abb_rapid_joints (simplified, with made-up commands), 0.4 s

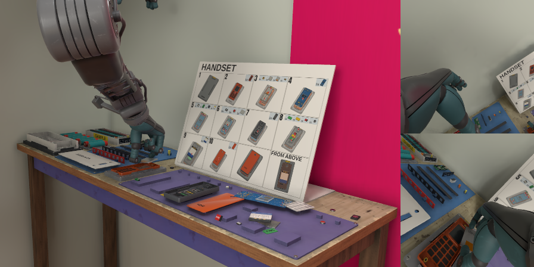R joints -26 39 -37 119 -13 -44 46, 272 -148 28, 0 4 -100, 96 28 1, 25, tips 16 19 107, 17 73 108, 7 45 62, -10 42 56. L joints 102 20 -88 133 68 -101 111, 340 -21 445, 0 0 -100, -100 0 0, 96, tips 15 12 123, 21 -106 124, 4 -106 125, -13 -107 122. Torso joints 560. Base. Camera -343 -997 296, 68 71 -18, 73 -69 2
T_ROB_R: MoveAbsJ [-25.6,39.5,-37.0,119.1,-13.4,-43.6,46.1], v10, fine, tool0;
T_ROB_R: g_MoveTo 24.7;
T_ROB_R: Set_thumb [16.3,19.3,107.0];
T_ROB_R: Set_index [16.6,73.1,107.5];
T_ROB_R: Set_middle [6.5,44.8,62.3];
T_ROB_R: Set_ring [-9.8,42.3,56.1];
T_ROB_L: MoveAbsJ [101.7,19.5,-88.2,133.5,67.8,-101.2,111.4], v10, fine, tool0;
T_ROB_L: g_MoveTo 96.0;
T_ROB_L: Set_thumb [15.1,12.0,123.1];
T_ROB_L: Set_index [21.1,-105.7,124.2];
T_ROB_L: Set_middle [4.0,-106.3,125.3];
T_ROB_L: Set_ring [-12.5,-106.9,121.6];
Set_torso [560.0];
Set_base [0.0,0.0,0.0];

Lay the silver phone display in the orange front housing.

T_ROB_R: MoveAbsJ [-28.8,23.9,-34.1,115.3,-27.1,-51.4,55.3], v200, fine, tool0;
T_ROB_R: g_MoveTo 9.4;
T_ROB_R: Set_thumb [16.4,25.2,105.6];
T_ROB_R: Set_index [16.9,67.2,105.7];
T_ROB_R: Set_middle [6.5,44.9,62.2];
T_ROB_R: Set_ring [-9.8,42.4,56.0];
T_ROB_L: MoveAbsJ [101.7,19.5,-88.2,133.4,67.8,-101.2,111.4], v10, fine, tool0;
Set_base [-0.1,0.0,0.0];
